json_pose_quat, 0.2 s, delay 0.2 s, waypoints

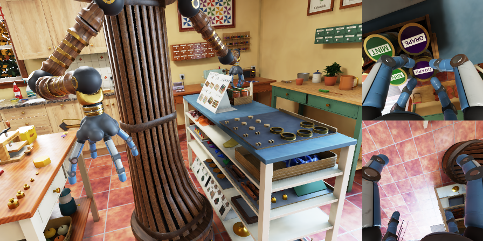R 376 -510 153, 0 0 -100, 0 100 0, 195, tips 0 -110 179, 109 0 179, 0 109 179, -109 0 179. L -79 942 124, 0 2 -100, -100 -3 0, 52, tips 0 35 177, 37 -1 177, -4 -37 178, -40 3 178. Base. Camera 1030 -733 505, -71 62 -33, 68 73 -9
{"right": {"position": [0.376, -0.510, 0.153], "rotation": [0.001, 0.000, -1.000, -0.002], "gripper": 0.195, "thumb": [0.000, -0.110, 0.179], "index": [0.109, 0.000, 0.179], "middle": [0.000, 0.109, 0.179], "ring": [-0.109, 0.000, 0.179]}, "left": {"position": [-0.079, 0.942, 0.124], "rotation": [0.004, -0.716, 0.698, 0.007], "gripper": 0.052, "thumb": [0.000, 0.035, 0.177], "index": [0.037, -0.001, 0.177], "middle": [-0.004, -0.037, 0.178], "ring": [-0.040, 0.003, 0.178]}, "base": [0.000, 0.000, 0.000]}

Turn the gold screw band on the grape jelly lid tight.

{"right": {"position": [0.376, -0.509, 0.154], "rotation": [0.001, 0.000, -1.000, -0.001]}, "left": {"position": [-0.080, 0.941, 0.116], "rotation": [0.000, -0.737, 0.675, -0.001], "gripper": 0.038, "thumb": [0.000, 0.024, 0.173], "index": [0.019, 0.000, 0.170], "middle": [0.000, -0.019, 0.171], "ring": [-0.019, 0.000, 0.170]}, "base": [0.000, 0.000, -0.001]}
